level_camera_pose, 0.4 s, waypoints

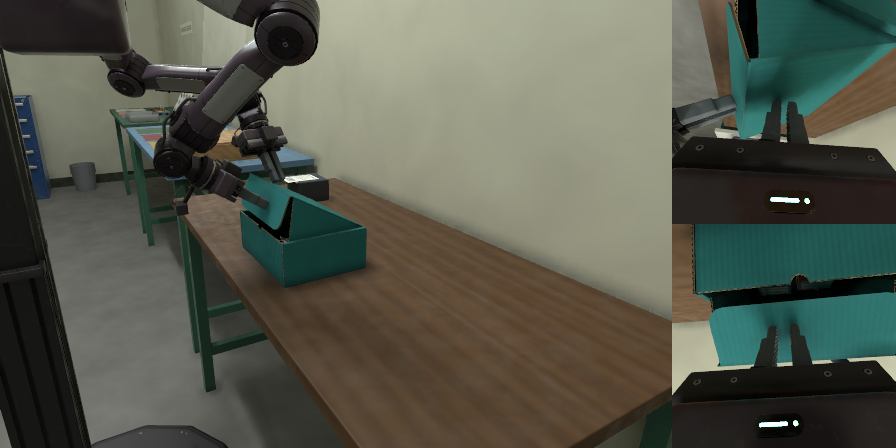R -166 282 961, 73 56 40, -48 0 88, 14. L -141 251 1066, 40 82 -41, 72 -1 69, 7. Base. Camera 446, 0 33 94, 100 0 0
R458571490573556540452500588014 L465563516540582459572499569007 B500500500

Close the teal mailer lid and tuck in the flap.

R459572491574554540452500588015 L464564516540582459572500569009
